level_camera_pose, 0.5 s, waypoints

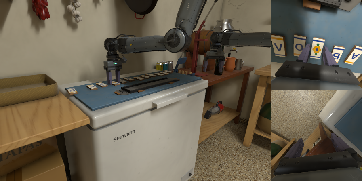R 527 207 1082, 0 100 0, -100 0 2, 94. L -128 245 903, 0 100 0, -77 0 -63, 45. Base. Camera 271, 0 31 95, 100 0 0
R632552521500600500400500502094 L468561476500600500423500437045 B500500500

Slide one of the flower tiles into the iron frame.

R632552520 L468559476500600500423500437030
